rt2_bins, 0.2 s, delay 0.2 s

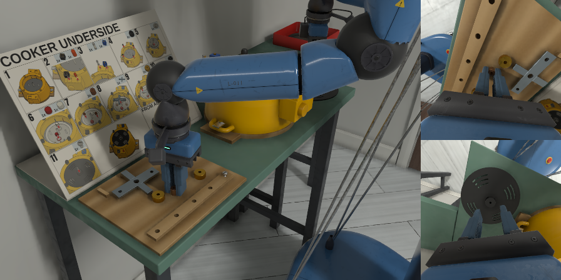R 320 -292 75, 0 0 -100, -34 94 0, 42. L 428 319 15, 0 0 -100, 100 8 0, 14. Base. Camera 88 840 520, 38 -75 -54, -89 -45 0

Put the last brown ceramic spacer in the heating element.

0 128 128 128 128 128 128 142 128 128 130 128 128 128 254 128 128 128
